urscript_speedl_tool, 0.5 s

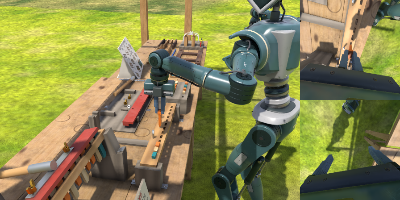R 624 437 1658, 1 100 0, -99 1 -13, 110. L 24 487 939, 0 100 1, 97 1 -23, 13. Base. Camera 703, -1 43 90, 100 3 0

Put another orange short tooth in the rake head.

speedl(in_tool([0.000, 0.000, 0.000, 0.00, 0.00, 0.00]), a=5) # right
rq_move(0) # right
speedl(in_tool([-0.063, 0.011, 0.068, 0.00, 0.00, 0.00]), a=5) # left
rq_move(239) # left
set_base([0.000, 0.000, 0.000])
